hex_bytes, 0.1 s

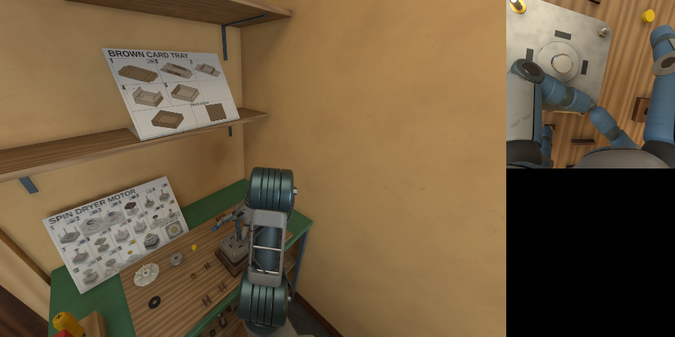R -73 627 538, -40 91 -8, -20 0 98, 6, tips 0 -12 128, 98 0 155, 0 12 128, -98 0 156. Base. Camera 728, 0 50 87, 100 0 0

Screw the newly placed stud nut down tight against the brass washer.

80C7E67FC91680158BEAB80080080085C8007CC8008008007A48007CC800800800
